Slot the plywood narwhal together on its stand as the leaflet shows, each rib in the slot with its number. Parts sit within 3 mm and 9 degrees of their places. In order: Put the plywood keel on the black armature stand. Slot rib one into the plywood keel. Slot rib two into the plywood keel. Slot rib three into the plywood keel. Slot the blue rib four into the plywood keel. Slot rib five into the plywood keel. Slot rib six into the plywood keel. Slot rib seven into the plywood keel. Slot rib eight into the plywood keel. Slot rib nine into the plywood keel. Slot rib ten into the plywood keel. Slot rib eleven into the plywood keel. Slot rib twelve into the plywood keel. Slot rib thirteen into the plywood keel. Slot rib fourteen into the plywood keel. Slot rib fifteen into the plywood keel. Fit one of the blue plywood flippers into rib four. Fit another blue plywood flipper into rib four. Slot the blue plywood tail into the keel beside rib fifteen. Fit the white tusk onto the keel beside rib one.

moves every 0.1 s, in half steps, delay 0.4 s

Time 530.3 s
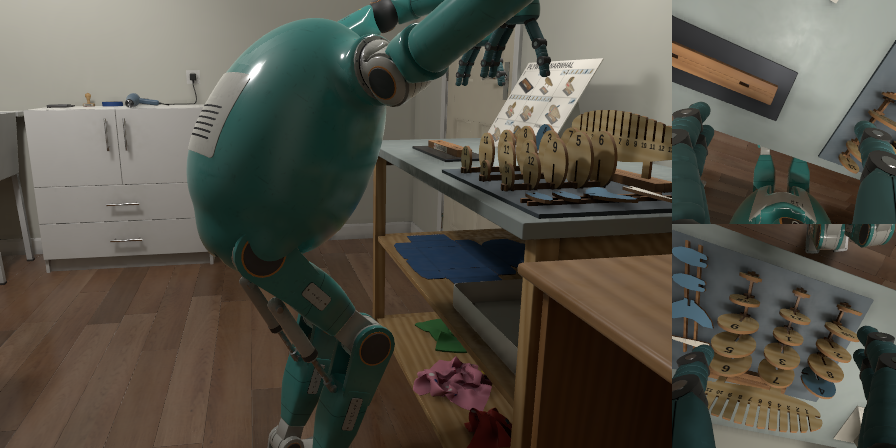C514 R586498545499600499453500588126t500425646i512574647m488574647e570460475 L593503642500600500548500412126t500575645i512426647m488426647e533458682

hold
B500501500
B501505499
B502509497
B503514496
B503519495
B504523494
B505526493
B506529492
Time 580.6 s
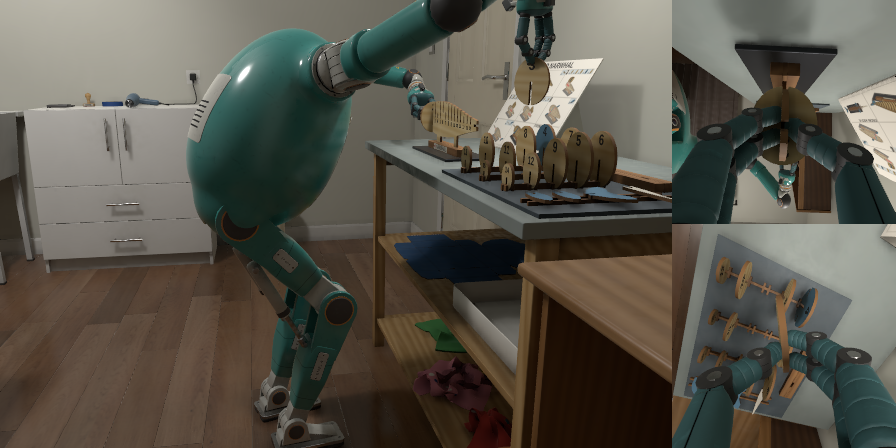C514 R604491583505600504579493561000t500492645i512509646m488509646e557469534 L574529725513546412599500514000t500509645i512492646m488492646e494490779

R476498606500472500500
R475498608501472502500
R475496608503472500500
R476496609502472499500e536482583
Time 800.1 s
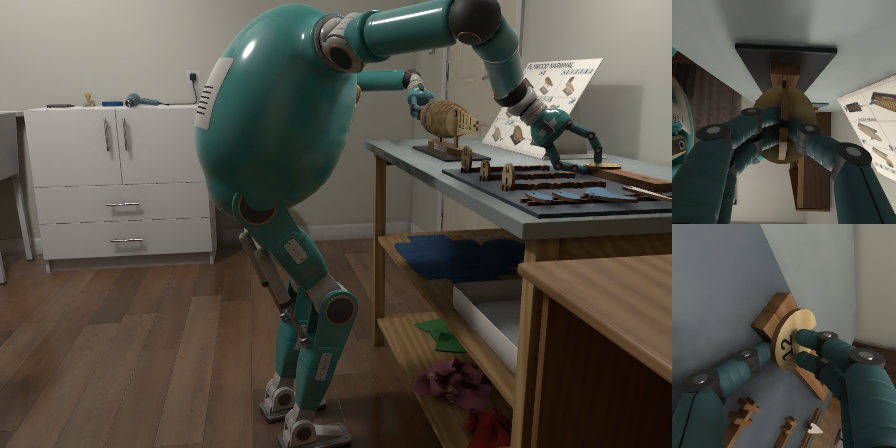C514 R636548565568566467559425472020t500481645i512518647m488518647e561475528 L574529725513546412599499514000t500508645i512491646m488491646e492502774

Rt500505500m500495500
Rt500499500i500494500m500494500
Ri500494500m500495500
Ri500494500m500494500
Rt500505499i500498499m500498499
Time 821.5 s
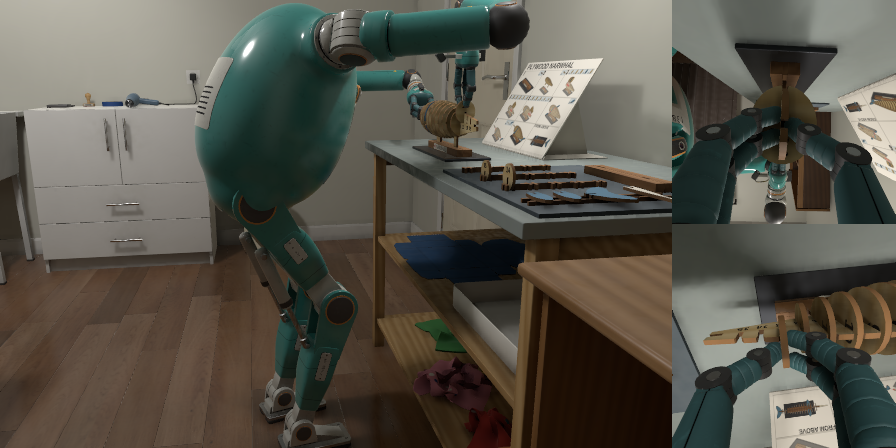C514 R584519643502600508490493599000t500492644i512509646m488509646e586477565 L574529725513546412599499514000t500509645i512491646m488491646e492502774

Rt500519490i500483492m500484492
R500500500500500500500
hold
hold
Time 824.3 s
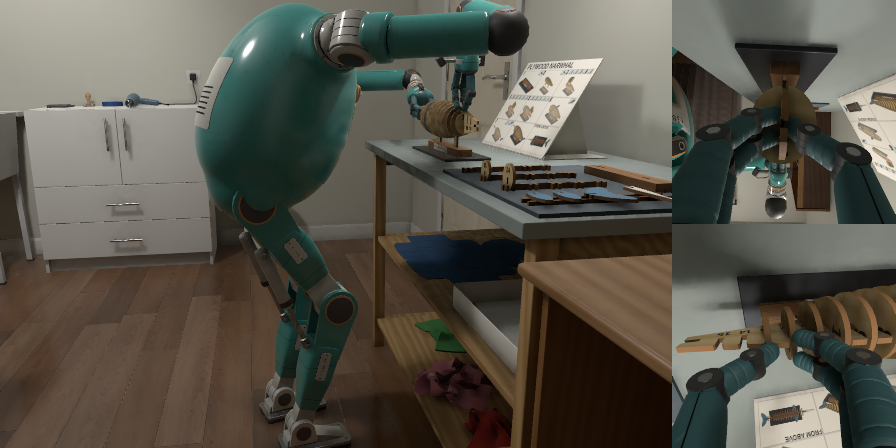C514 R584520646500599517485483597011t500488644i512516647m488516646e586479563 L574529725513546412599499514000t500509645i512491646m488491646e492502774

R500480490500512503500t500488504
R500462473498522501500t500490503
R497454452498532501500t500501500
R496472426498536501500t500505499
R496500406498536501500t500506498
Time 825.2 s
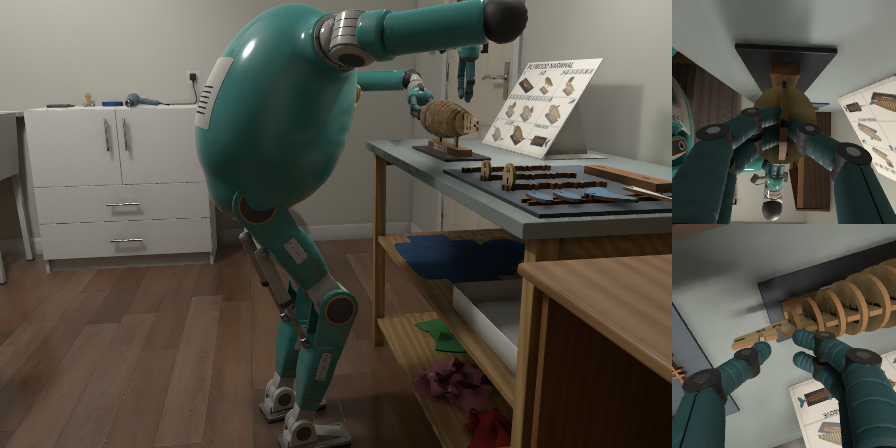C514 R584512633503599516511484598018t500480647i512516647m488516646e582473554 L574529725513546412599499514000t500509645i512491646m488491646e492502774

R497520394498538501500
R497520394498538501500
R497518394497536502500e384422473
R497518394497536502500e396438487
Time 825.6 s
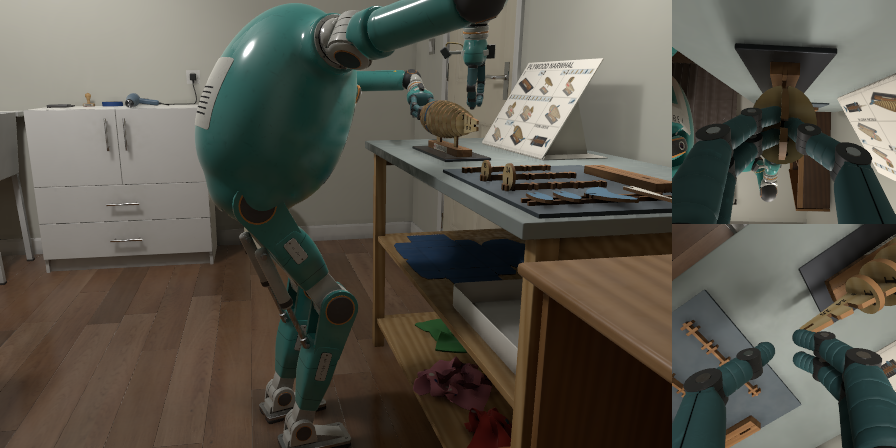C514 R583517607505599513541486590016t500483645i512516647m488516646e558461528 L574529725513546412599499514000t500509645i512491646m488491646e492502774

R497520394497538502500e408448496
R498520392497538502500e421456503
R497520394497536502500e433466507
R497520394498536501500
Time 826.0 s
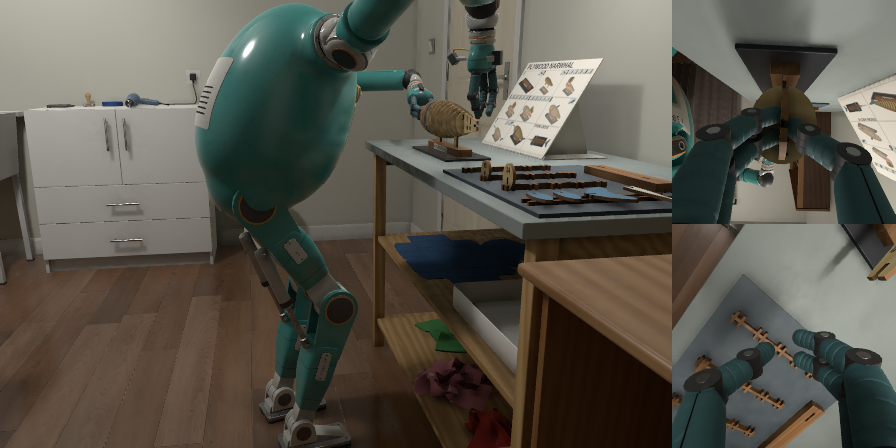C514 R582521584507599510565488575016t500483645i512516647m488516646e533444522 L574529725513546412599499514000t500509645i512491646m488491646e492502774

R497520394498538501500
R497520394497538502500
R498520395497536502500
R498520395497536502500
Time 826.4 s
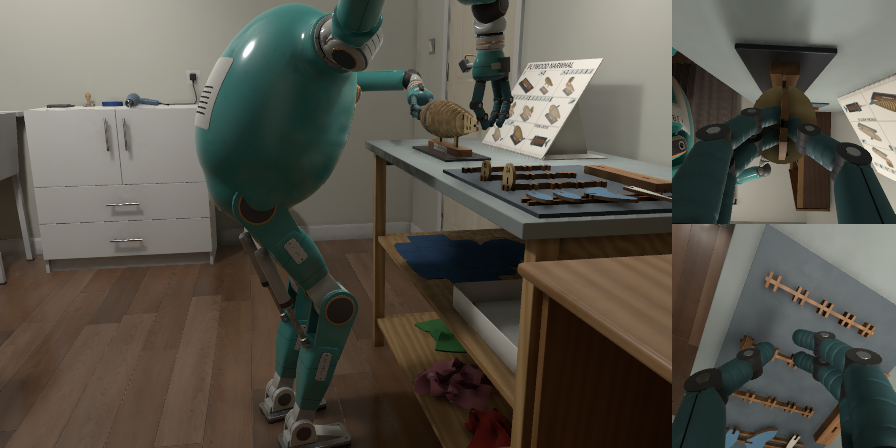C514 R581526561508599507583490554016t500483645i512516647m488516646e517436523 L574529725513546412599499514000t500509645i512491646m488491646e492502774

R497520401497536502500
R498520412497532502500
R498522437498520501500
R498522467
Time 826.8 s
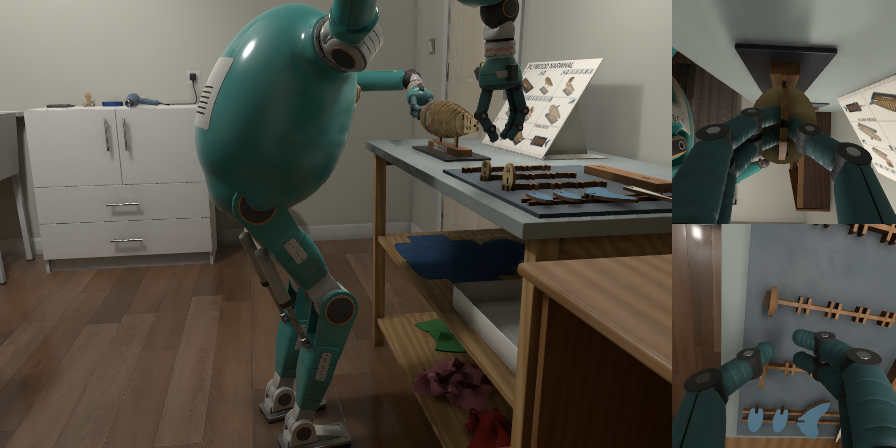C514 R580530538507600503595492529016t500483645i512516647m488516646e512434524 L574529725513546412599499514000t500509645i512491646m488491646e492502774

R501514487499502498500
R500506497
R500502500
hold
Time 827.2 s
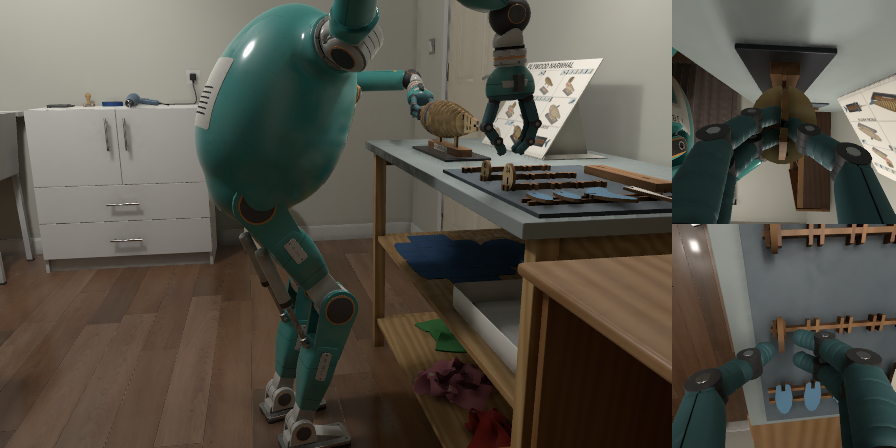C514 R579534524507600502599493513016t500483645i512516647m488516646e513434524 L574529725513546412599499514000t500509645i512491646m488491646e492502774

hold
R500512503501498502500
R498526504t500502500i500497500m500498500
R500528503501500502500t500503499i500498499m500498499
R500522500t500501500i500498500m500499500
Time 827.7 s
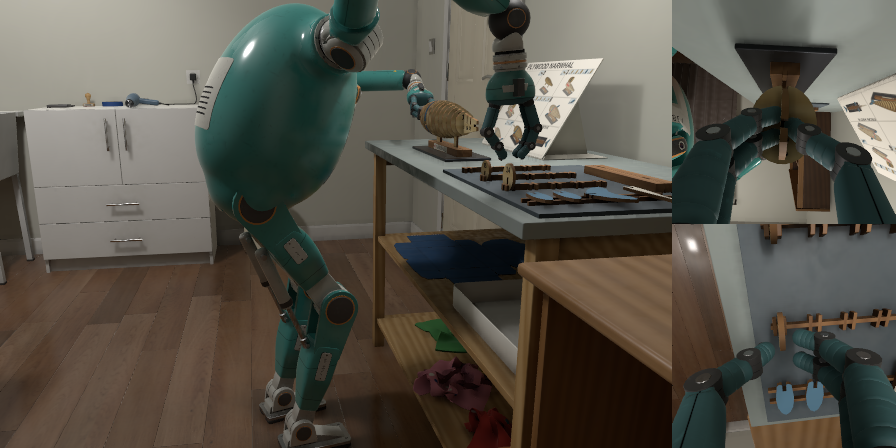C514 R579535523507600501599493513016t500483645i512516647m488516646e513435524 L574529725513546412599499514000t500509645i512491646m488491646e492502774

R500514500t500505500i500495500m500496500
R500508500
R500504500i500495500m500496500
Rt500505500i500495500m500495500
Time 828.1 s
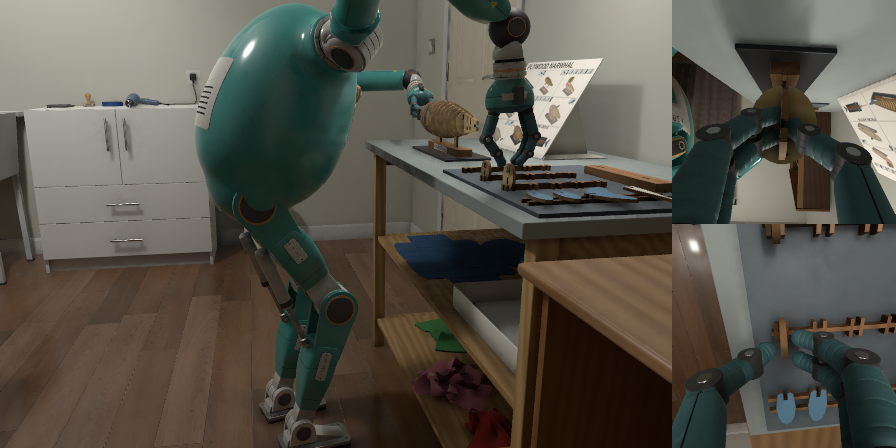C514 R579539524506600502599494514013t500484645i512514647m488515646e516436523 L574529725513546412599499514000t500509645i512491646m488491646e492502774

Rt500502500i500495500
Rt500501500i500499500m500499500
Rt500508496i500494497m500495497
R500488500t500516492i500488494m500489495
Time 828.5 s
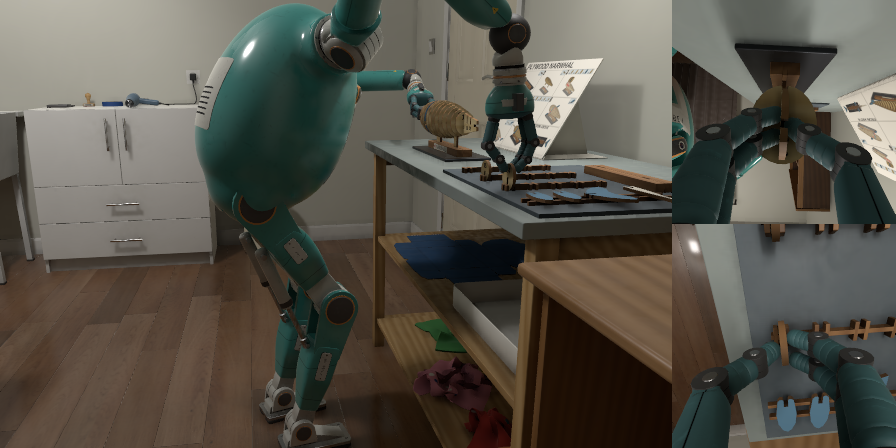C514 R579542524506600502599494513005t500489645i512510647m488511646e517437523 L574529725513546412599499514000t500509645i512491646m488491646e492502774

R500470500500498500500t500522488i500483491m500484492
R501444504500486500500
R500424510500474500500m500484493
R500422524500468500500
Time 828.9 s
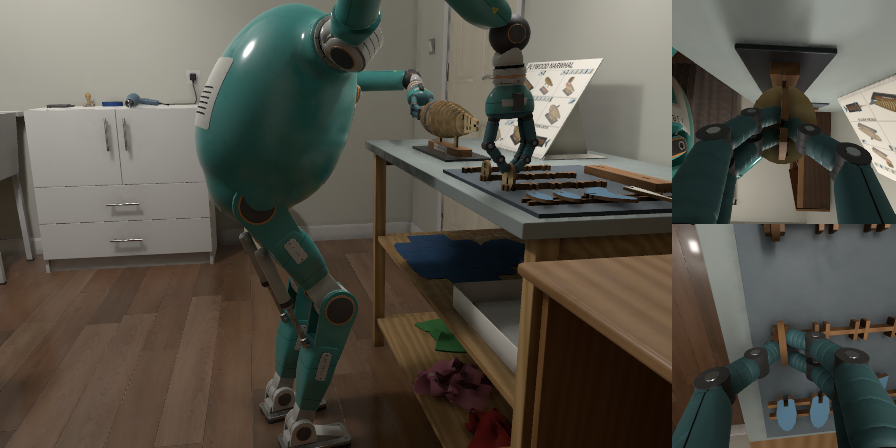C514 R579542524506600502599494514003t500489646i512509647m488510647e517437523 L574529725513546412599499514000t500509645i512491646m488491646e492502774

R501434542500466500500e473498500
R503456565500464500500
R504474584500464500500
R504486594500464500500
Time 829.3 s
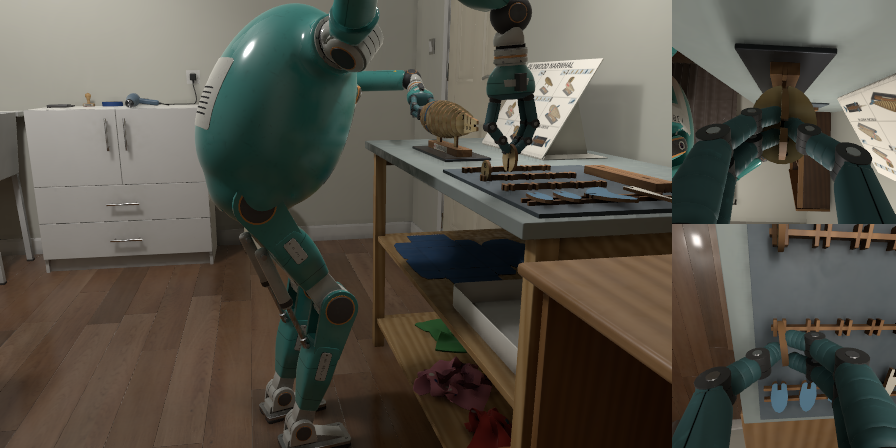C514 R579528525506600502596494526000t500491645i512508646m488509646e509434524 L574529725513546412599499514000t500509645i512491646m488491646e492502774

R505488595500464500500
R505488595500464500500
R506488597500464500500
R505488598502464499500
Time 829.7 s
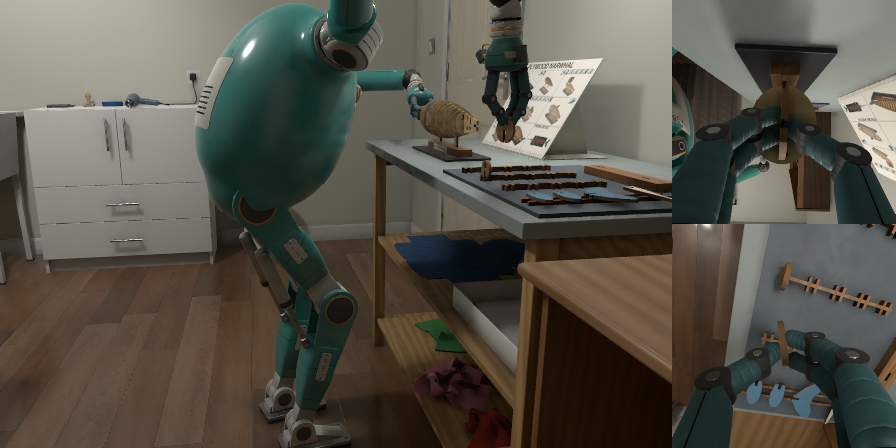C514 R580520538506600504587493548000t500491645i512508646m488509646e508434524 L574529725513546412599499514000t500509645i512491646m488491646e492502774

R505488598502464499500
R504488596502464499500
R505490595500464500500
R505490598500464500500
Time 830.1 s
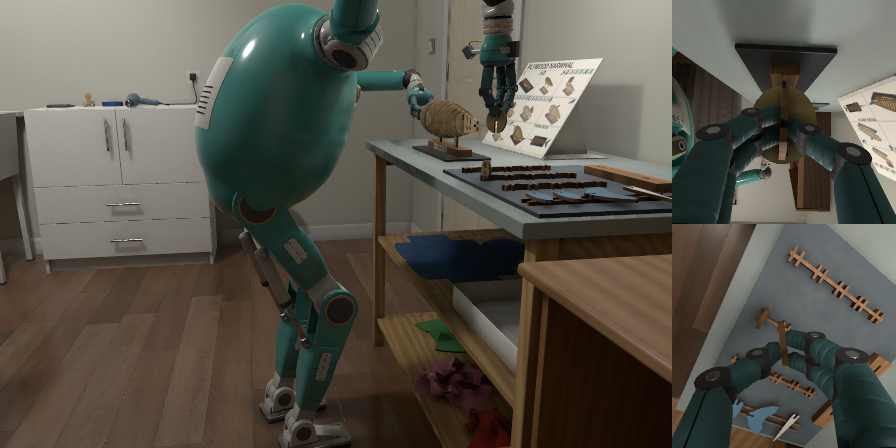C514 R581517562505600504569494572000t500491645i512508646m488509646e519437523 L574529725513546412599499514000t500509645i512491646m488491646e492502774

R506488597502464499500
R505488595502464499500
R505488595500464500500e621584543
R505488598500464500500
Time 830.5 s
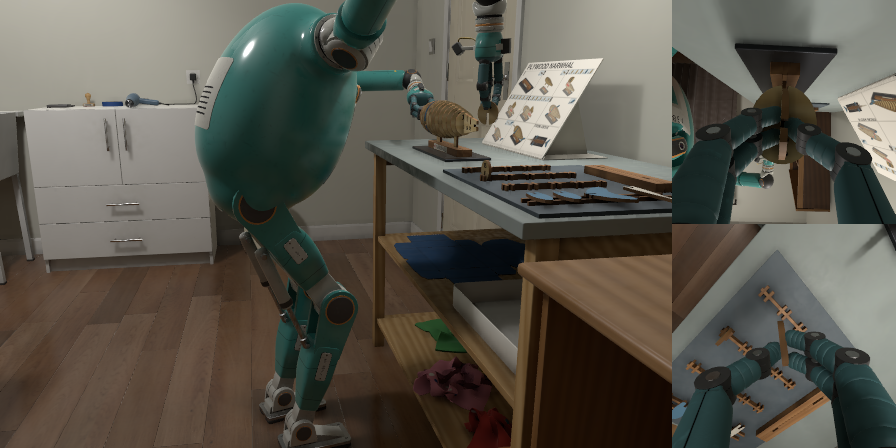C514 R582515580504600505549493587000t500491645i512508646m488509646e531443522 L574529725513546412599499514000t500509645i512492646m488491646e492502774

R505488598500464500500
R505488598500464500500
R504488596500466500500
R503494592502470499500
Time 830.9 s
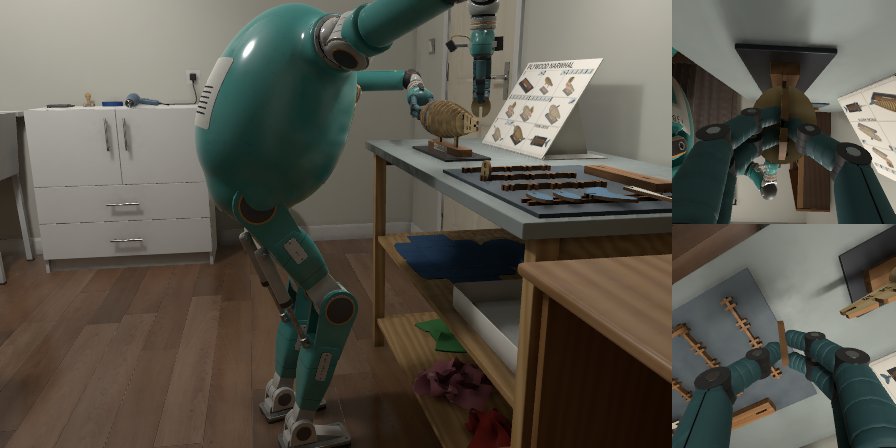C514 R584512604503600506521493598000t500491645i512508646m488509646e562463531 L574529725513546412599499514000t500509645i512491646m488491646e492502774

R503502582502474499500
R502508560500484500500
R503512538500494500500
R501510519
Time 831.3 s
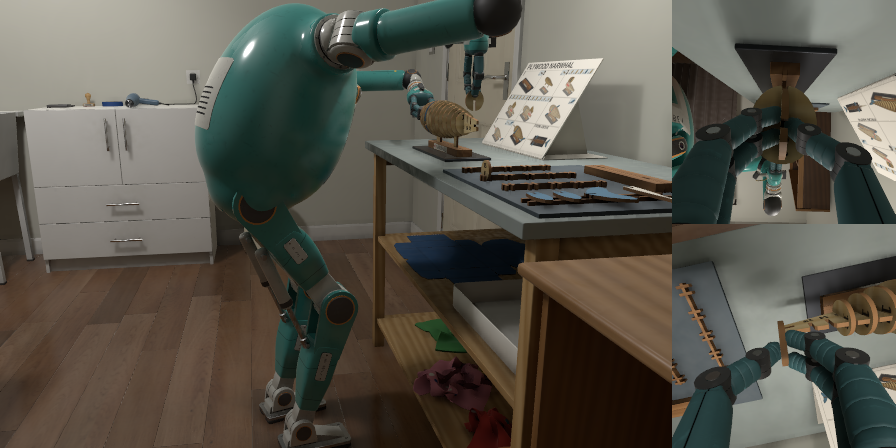C514 R585509625501600507495494600000t500491645i512508646m488509646e580473552 L574529725513546412599499514000t500509645i512491646m488491646e492502774

hold
hold
hold
hold
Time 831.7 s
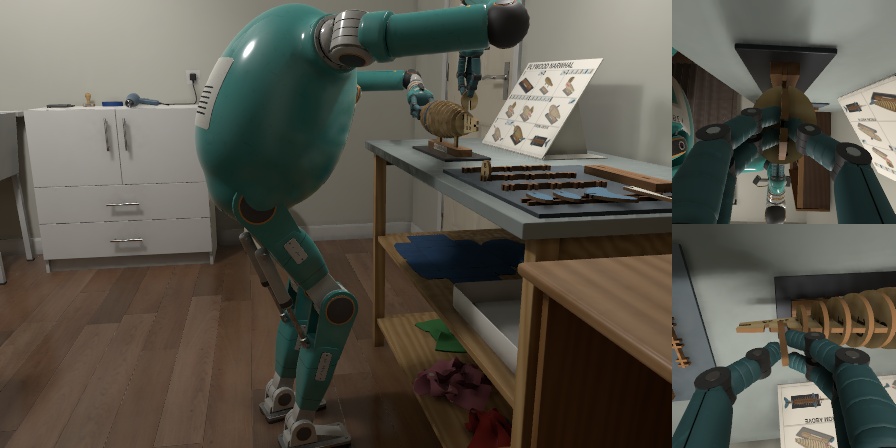C514 R585511636500600507485494599000t500491645i512508646m488509646e585476562 L574529725513546412599499514000t500509645i512491646m488491646e492502774

hold
R502500499
hold
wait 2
R498504501500506500500
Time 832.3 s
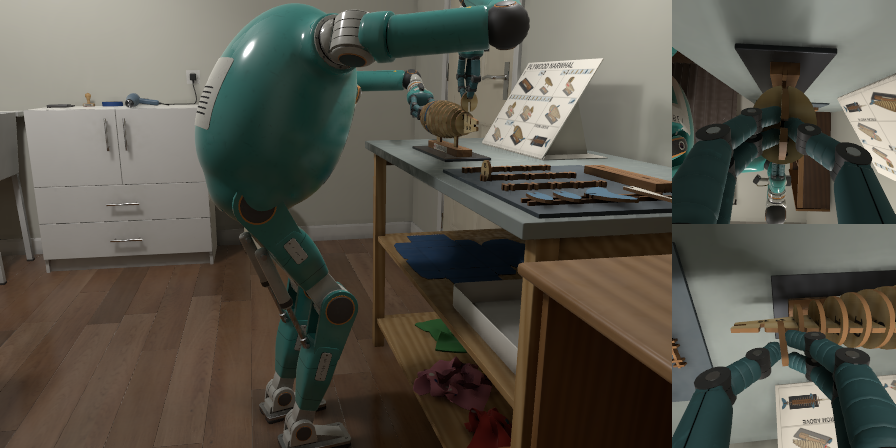C514 R585511637501600507485493599000t500491645i512508646m488509646e585476561 L574529725513546412599499514000t500509645i512491646m488491646e492502774

R497508500501510502500
R497512500501508502500
R500516500
R500524500
R500530500
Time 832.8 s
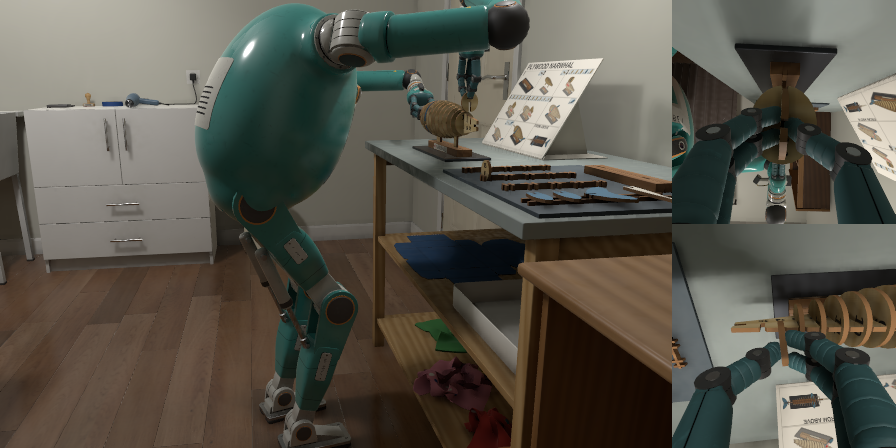C514 R585511637501600507486493599000t500491645i512508646m488509646e585476561 L574529725513546412599499514000t500509645i512491646m488491646e492502774

R500532500
R502534499
R502530499
R500524500
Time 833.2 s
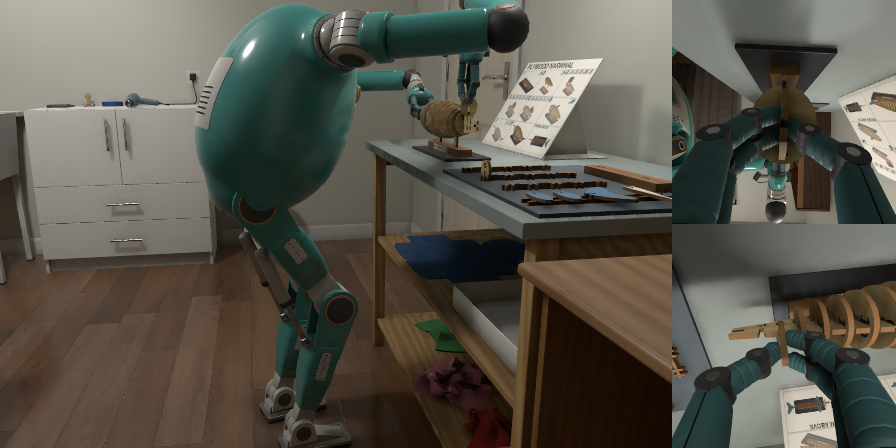C514 R585515637500600508490492599000t500491645i512508646m488509646e585478560 L574529725513546412599499514000t500509645i512491646m488491646e492502774

hold
hold
R502506499
hold
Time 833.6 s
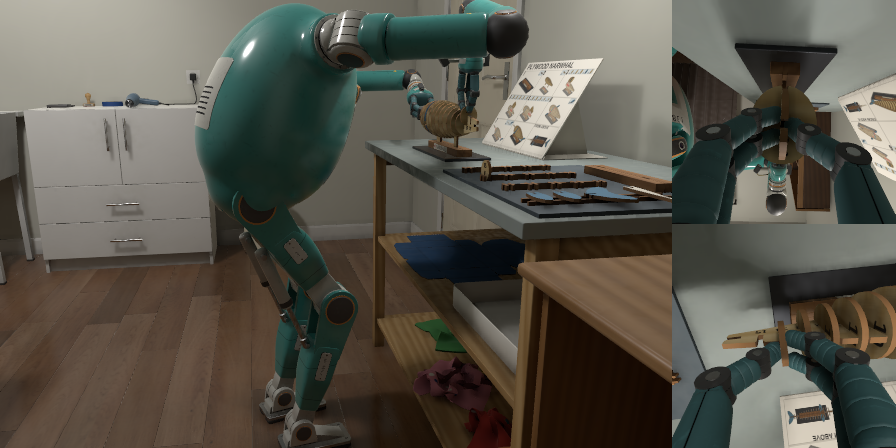C514 R585521637500600508490492599000t500491645i512508646m488509646e584481559 L574529725513546412599499514000t500509645i512491646m488491646e492502774

R500500500
hold
hold
Rt500519490i500483492m500483492
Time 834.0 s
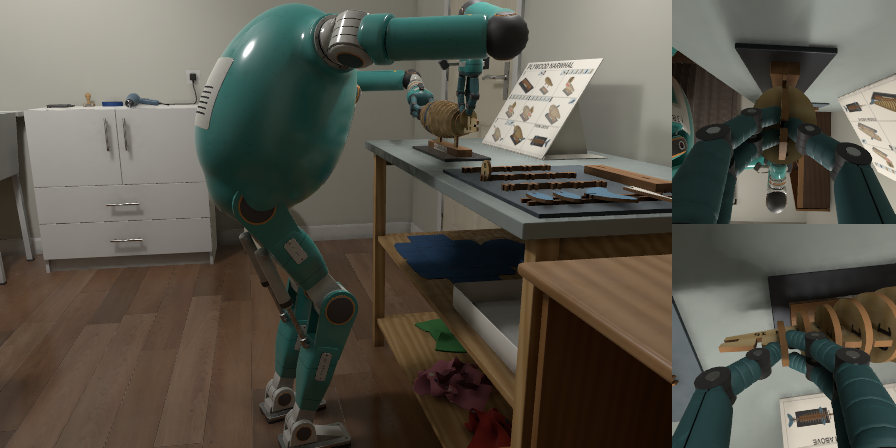C514 R585522637500600508490492599000t500491644i512508646m488509646e584481559 L574529725513546412599499514000t500509645i512491646m488491646e492502774

Rt500517491i500485493m500486493
Rt500507497i500494498m500494498
Rt500499500i500501500m500501500
Rt500498500i500502500m500502500
Rt500498500i500502500m500502500
hold
R500500500t500498500i500502500m500502500
R500482500507496500500t500494500i500505500m500504500
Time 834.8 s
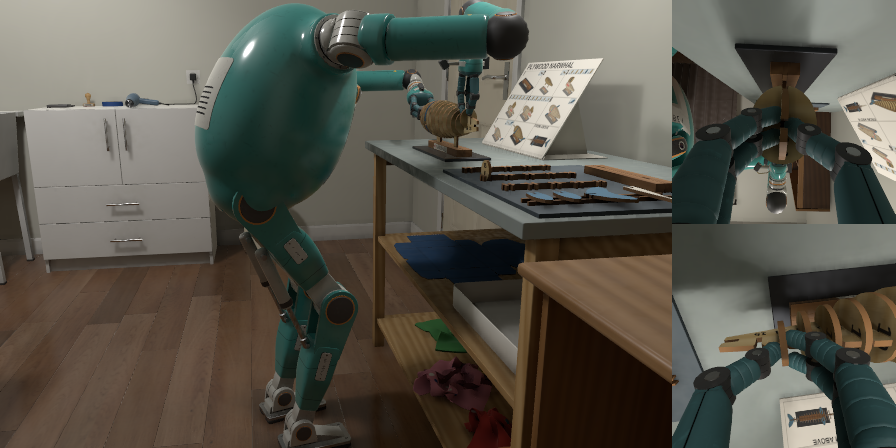C514 R585522637500600508490493599002t500490645i512509647m488510646e585481560 L574529725513546412599499514000t500509645i512491646m488491646e492502774

R498460501513492501500t500493500
R495464511514492502500t500496500i500504500m500503500
R498484524511496502500
R498502521506498501500t500500501m500501500
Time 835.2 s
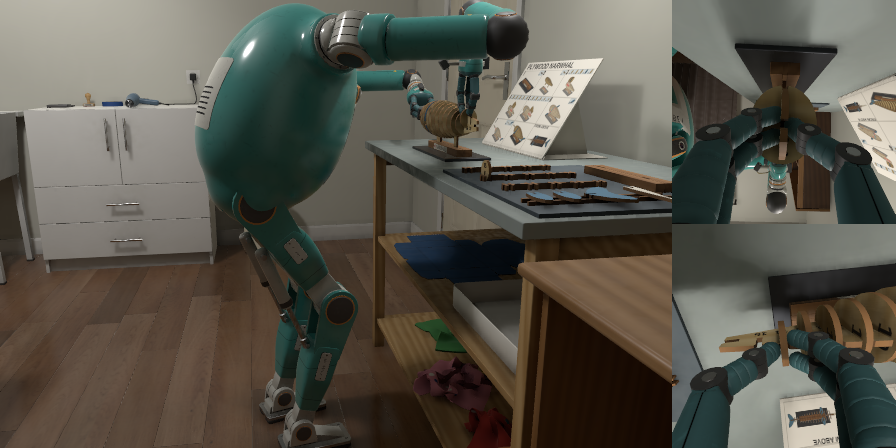C514 R585520637500600509489491599008t500487645i512512647m488513646e584480559 L574529725513546412599499514000t500509645i512491646m488491646e492502774

R499508508
R500518500
R502526499
R500530497
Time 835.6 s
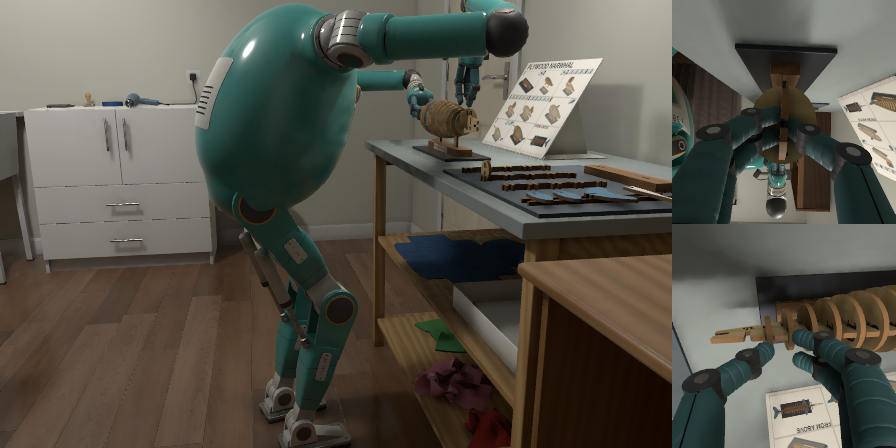C514 R585516640499599517485483597016t500483645i512516647m488515646e584480559 L574529725513546412599499514000t500509645i512491646m488491646e492502774

R500528497
R500522497t500497501
hold
Rt500494503
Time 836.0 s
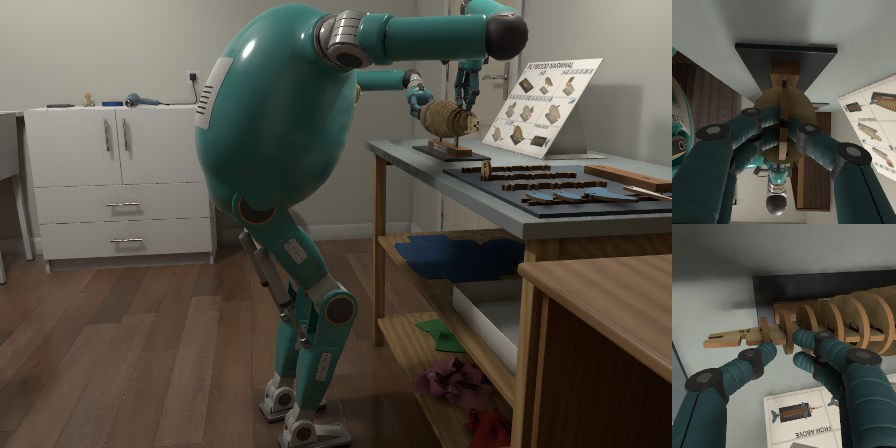C514 R585519640499599517485483597014t500485645i512516647m488516646e584481558 L574529725513546412599499514000t500509645i512491646m488491646e492502774

Rt500492503
Rt500491504
R499498496501506502500t500490504
R499480491500514503500t500489504
R499462481498524501500t500490503
R497450472498532501500t500499500
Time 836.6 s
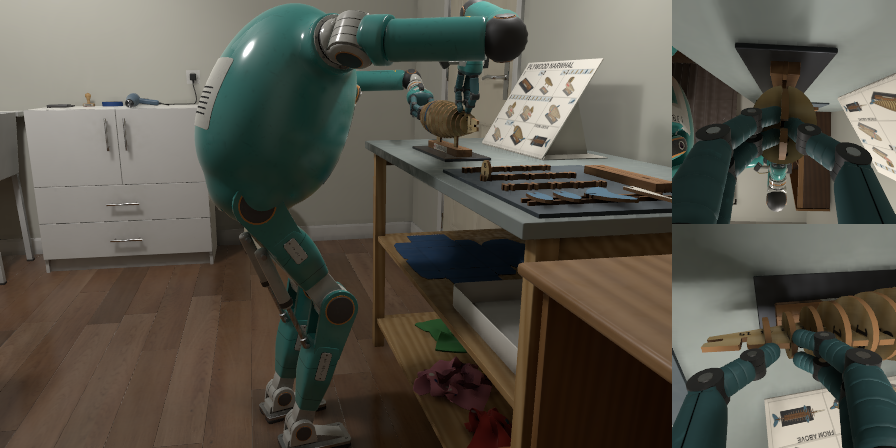C514 R585521640499599517485483597011t500488643i512516647m488516646e584482557 L574529725513546412599499514000t500509645i512491646m488491646e492502774

R494464458500536503500t500504499
R493488443498536504500
R494508430497536502500t500504499
R493518426498536501500
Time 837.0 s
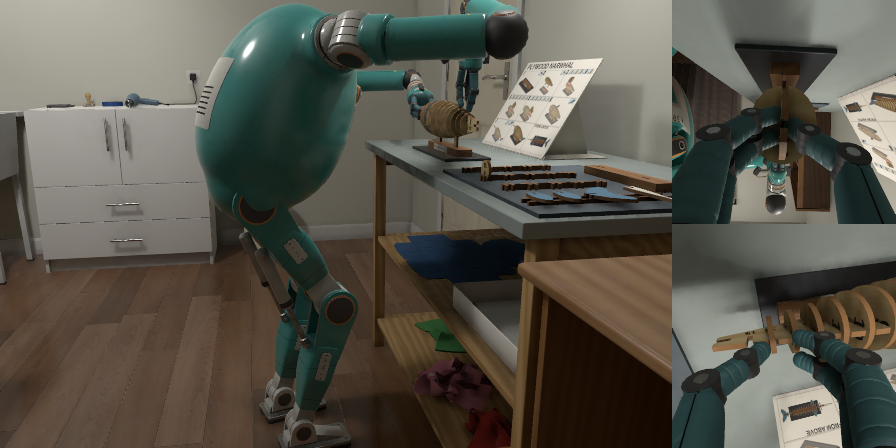C514 R585517638500599517495483598021t500478647i512516647m488516646e583480556 L574529725513546412599499514000t500509645i512491646m488491646e492502774

R491522423498536504500
R491522423498536504500
R492522424497536502500
R492522424498536501500
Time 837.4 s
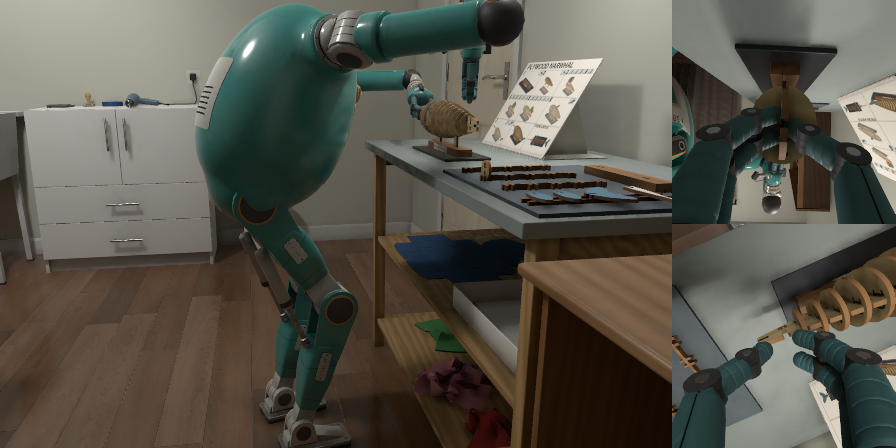C514 R583513624503599515525485596017t500482646i512516647m488516646e573472541 L574529725513546412599499514000t500509645i512491646m488491646e492502774

R493524423498536501500
R492522421497536502500
R492522421497536502500e411426486
R492522424500536503500
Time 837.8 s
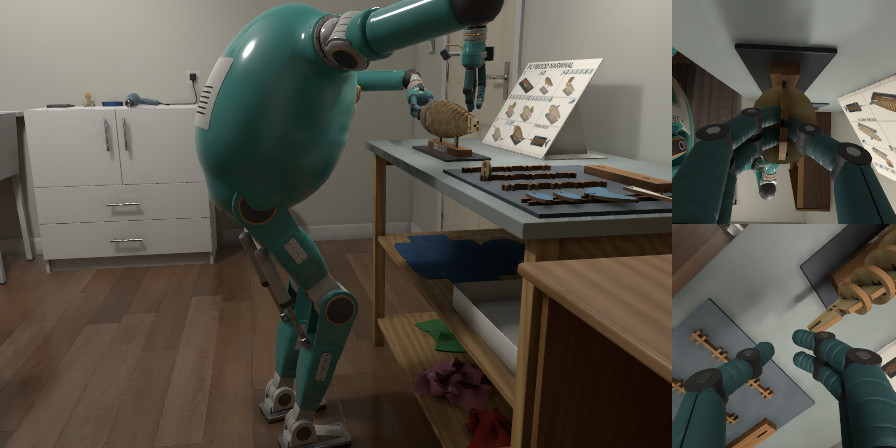C514 R581518607505599512551487585016t500482646i512516647m488516646e555461527 L574529725513546412599499514000t500509645i512491646m488491646e492502774

R493522423500536503500
R492522421497536502500
R492522424497536502500
R492522424497536502500
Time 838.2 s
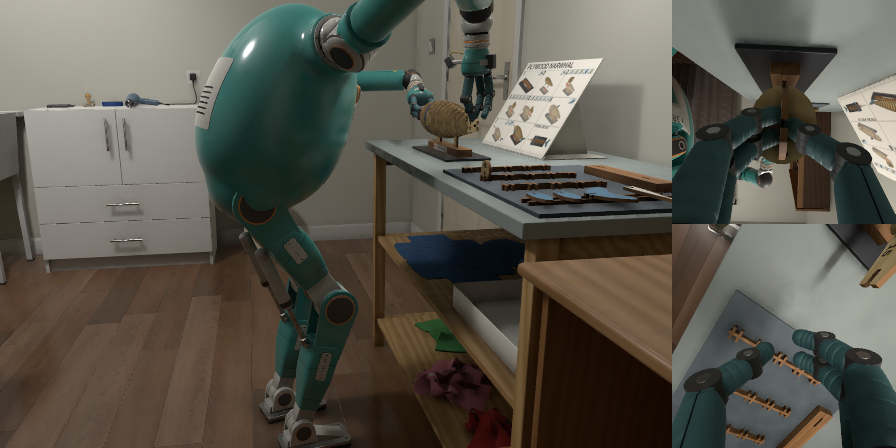C514 R580523590507599509572489568016t500482646i512516647m488516646e536444523 L574529725513546412599499514000t500509645i512492646m488491646e492502774

R492522421497536502500
R492524421498536501500
R493524426498536501500
R494524430497534502500
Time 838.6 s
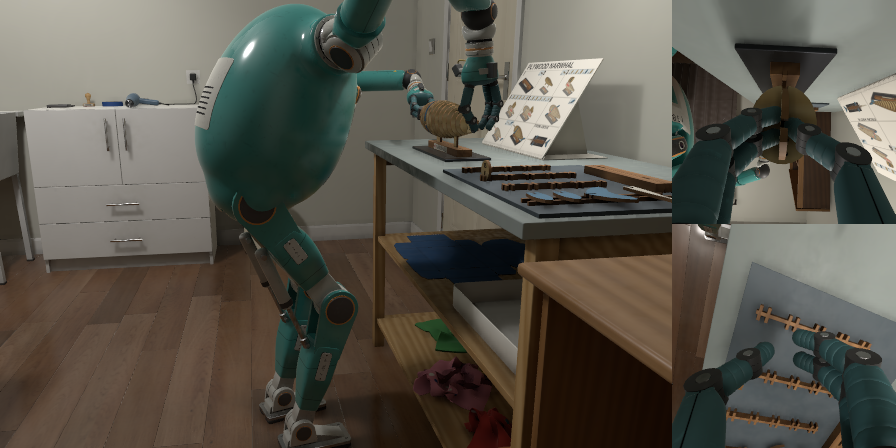C514 R578527576507600507587491549016t500482646i512516647m488516646e526437524 L574529725513546412599499514000t500509645i512491646m488491646e492502774

R494524448498524501500
R496524471
R498516487
hold
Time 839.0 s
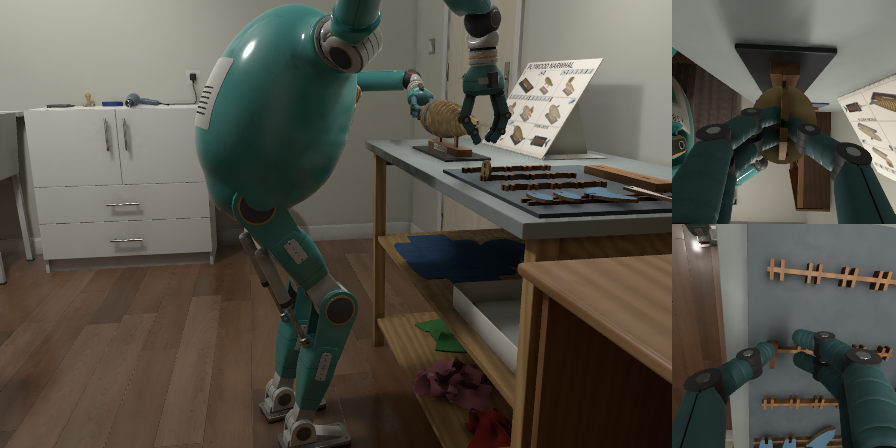C514 R576533557507600503598493521016t500482646i512516647m488516646e518431527 L574529725513546412599499514000t500509645i512492646m488491646e492502774

R500500500498500501500
hold
hold
R503516500
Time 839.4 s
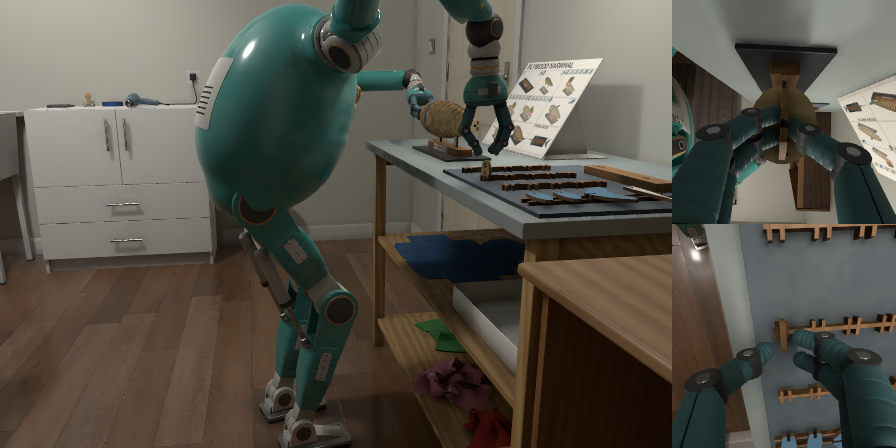C514 R575537551507600502599493514016t500482646i512516647m488516646e518431527 L574529725513546412599499514000t500509645i512491646m488491646e492502774

R504532499t500503500i500498500m500498500
R503532500t500504498i500497499m500498499
R500522500t500504500i500497500m500497500
R498514501t500505500i500495500m500496500
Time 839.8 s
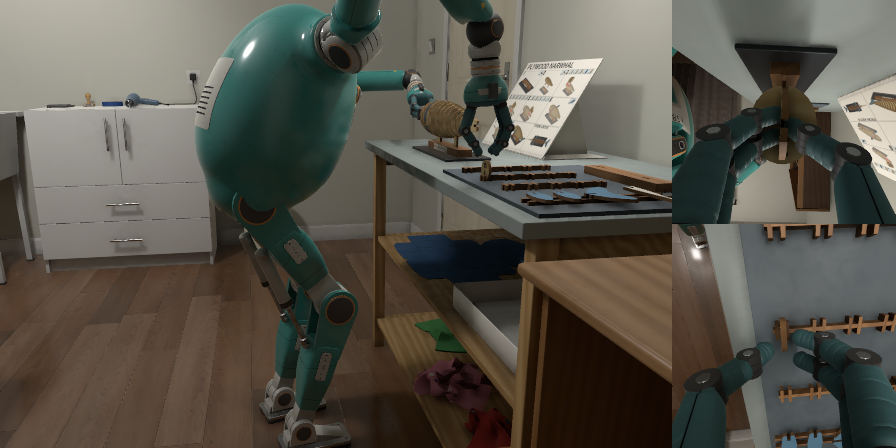C514 R575537551506600502599493513016t500482646i512516647m488516646e518431527 L574529725513546412599499514000t500509645i512491646m488491646e492502774

R500508500
Rt500505500i500495500m500496500
Rt500505500i500495500m500496500
Rt500501500i500498500m500495500
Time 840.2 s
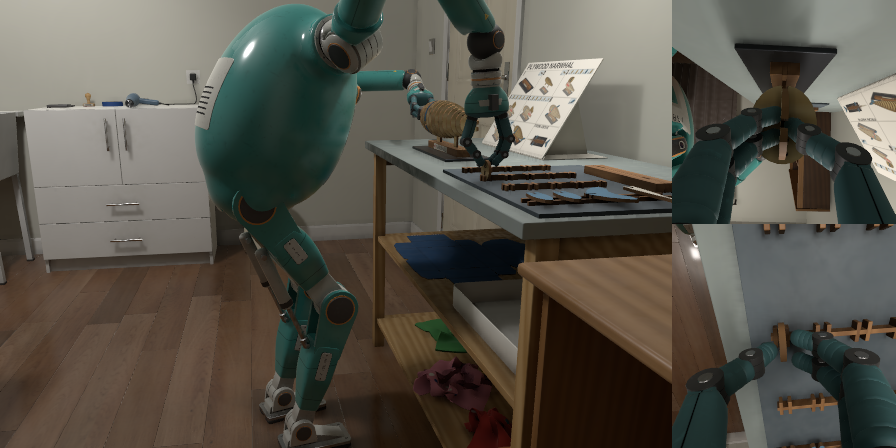C514 R576543551506600502599494514010t500486645i512513646m488514646e523434526 L574529725513546412599499514000t500509645i512491646m488491646e492502774

Rt500505498i500496498m500497499
R500498500t500513493i500490495m500491496
R500482500500498500500t500521488i500485492m500486493
R500462503499494498500t500522487i500484492m500485492
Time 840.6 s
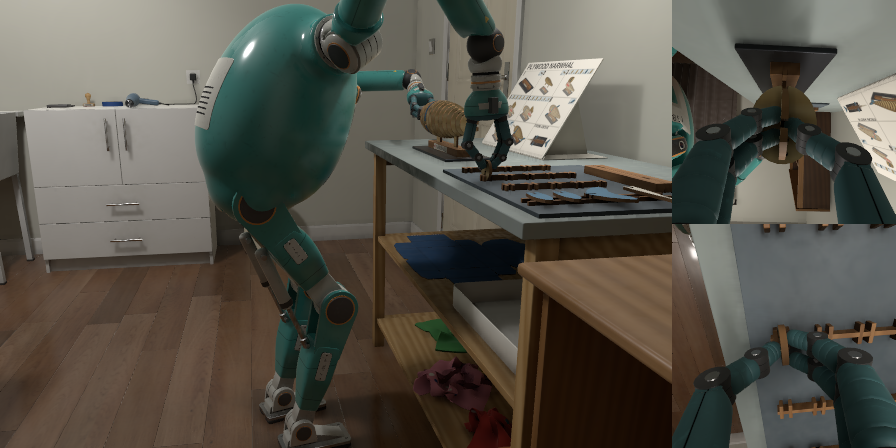C514 R576544551506600502599493514003t500490646i512510647m488510647e524434526 L574529725513546412599499514000t500509645i512491646m488491646e492502774

R500444507499482498500t500521488i500484492m500484492
R502436513500468500500
R503442525500462500500
R504454539500460500500
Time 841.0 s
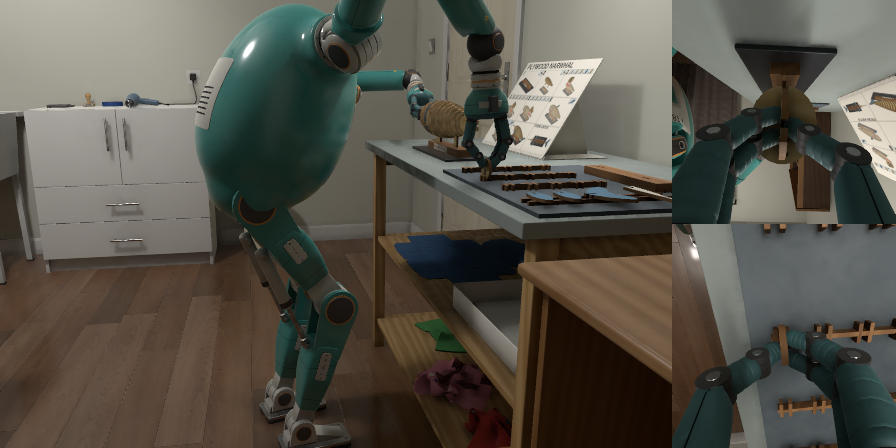C514 R576541551506600502599493515000t500491645i512508646m488509646e521432527 L574529725513546412599499514000t500509645i512491646m488491646e492502774

R507468554500462500500e509516486
R510478567500462500500
R510484572500462500500
R509486573500462500500
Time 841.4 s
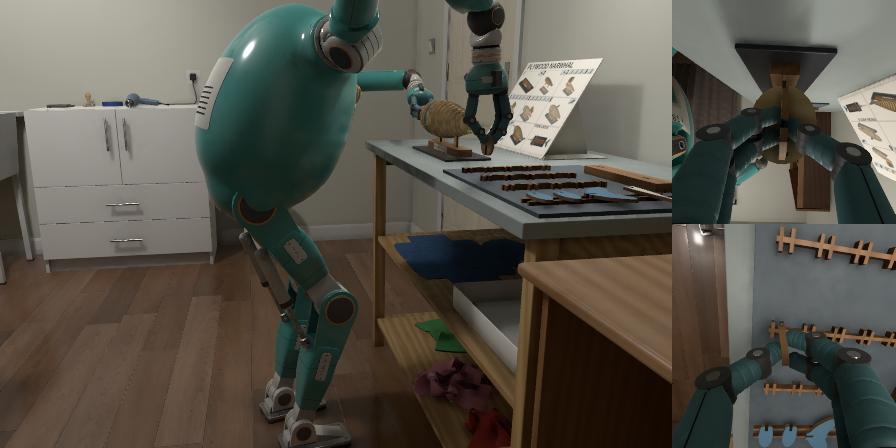C514 R576529555507600503593493537000t500491645i512508646m488509646e515431527 L574529725513546412599499514000t500509645i512492646m488491646e492502774

R510484572502462499500
R509484570502462499500
R509484570500462500500
R509486573500462500500
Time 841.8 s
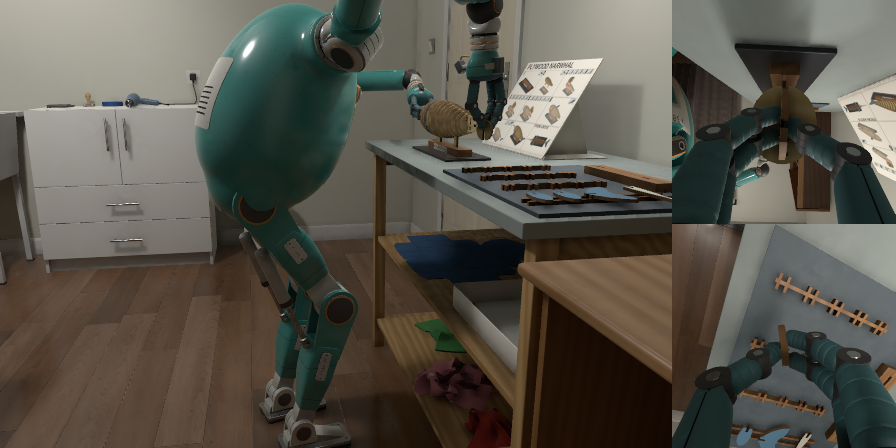C514 R578524568506600504580493559000t500491645i512508646m488509646e520435525 L574529725513546412599499514000t500509645i512491646m488491646e492502774

R510486572500462500500
R510484572500462500500
R509484573502462499500
R509484573502462499500
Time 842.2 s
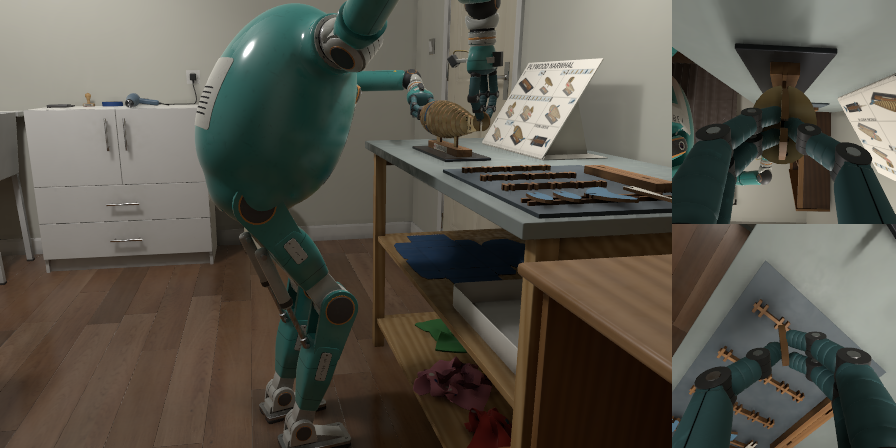C514 R580520585505600506557493582000t500491645i512508646m488509646e537445523 L574529725513546412599499514000t500509645i512492646m488491646e492502774

R510484572500462500500e591570550
R510484572500462500500
R507484571500460500500
R507486571500462500500
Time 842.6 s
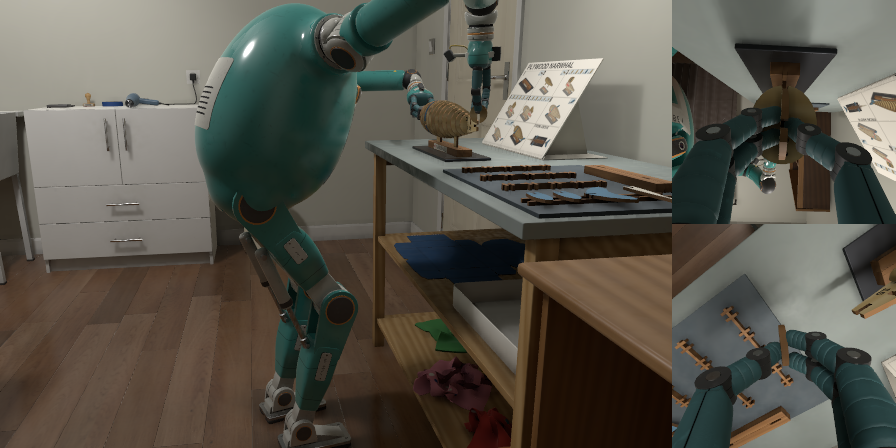C514 R582517601503600507531492595000t500491645i512508646m488509646e557462528 L574529725513546412599499514000t500509645i512491646m488491646e492502774

R509492570500466497500
R508500566500470497500
R508506551500482500500
R505510534
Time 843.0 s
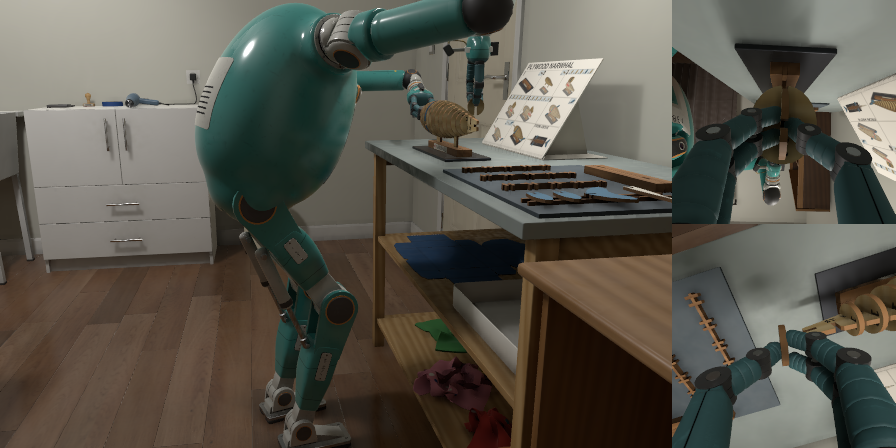C514 R584514615501600508505492600000t500491645i512508646m488509646e571471538 L574529725513546412599499514000t500509645i512491646m488491646e492502774

R502508516
hold
hold
hold
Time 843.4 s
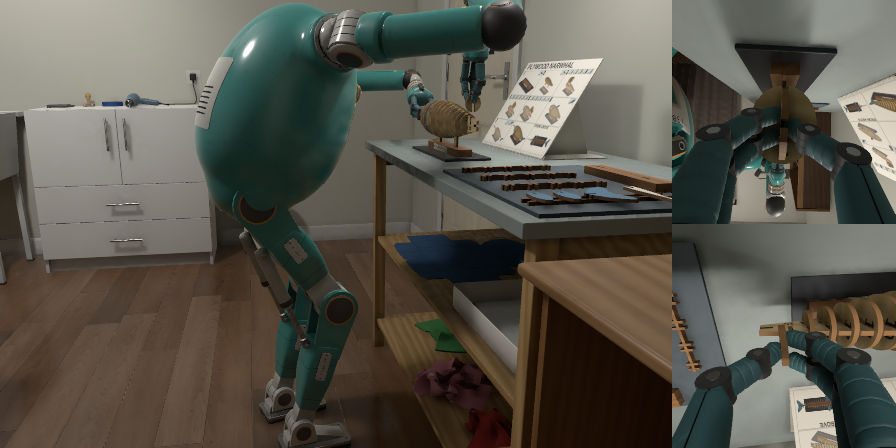C514 R586513628500600508484492598000t500491645i512508646m488509646e581477552 L574529725513546412599499514000t500509645i512491646m488491646e492502774

R500504500502504499500
R500510500502508499500
R500514500
R500518500500502500500
